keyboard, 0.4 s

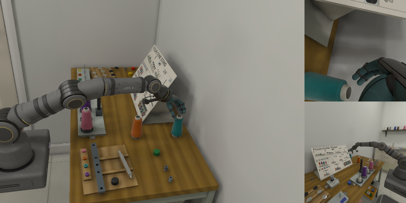R 184 664 1026, 49 82 -30, 52 0 86, 56, tips 13 5 104, 18 74 105, 3 74 105. Base. Camera 780, 5 51 86, 100 -10 0

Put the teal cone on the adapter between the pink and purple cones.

> f17 x1
